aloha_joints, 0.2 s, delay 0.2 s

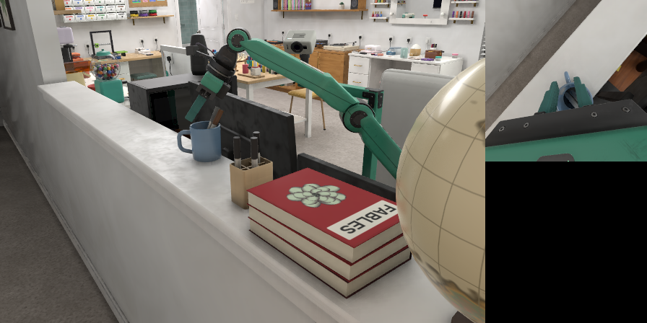R joints 40 34 27 83 -2, 482 -399 124, 45 -37 -82, -62 -79 2, 30. Camera 950 501 389, -53 -77 -37, -82 58 -4
[0.692, 0.595, 0.477, 1.451, -0.032, 0.27]

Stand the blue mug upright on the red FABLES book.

[0.693, 0.641, 0.516, 1.374, -0.034, 0.27]
